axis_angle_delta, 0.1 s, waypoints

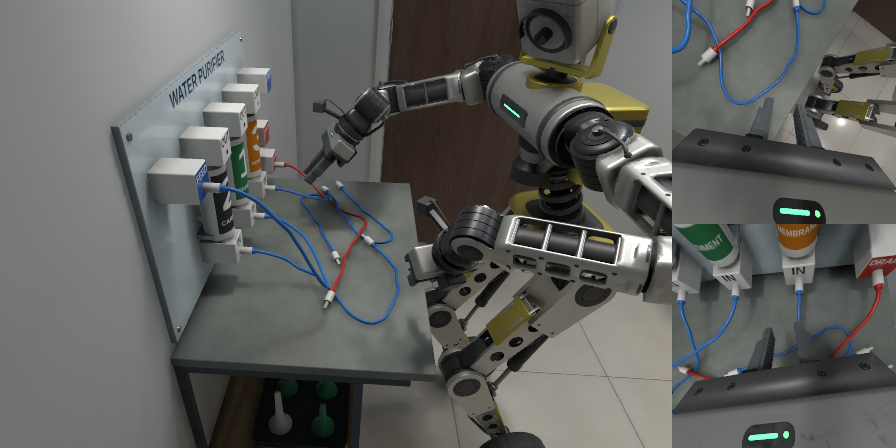R 521 -82 133, 65 1 -76, 1 -100 0, 28. L 337 254 95, 11 -55 -83, -98 -20 0, 30. Base. Camera 556 849 616, -9 -83 -55, -100 10 1

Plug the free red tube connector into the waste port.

right position: -4.6 2.8 -0.6; rotation: -0.03 0.07 1.00 9.5
left position: 0.0 0.0 0.0; rotation: 0.15 -0.87 0.47 0.1
base: 0.1 0.0 0.0
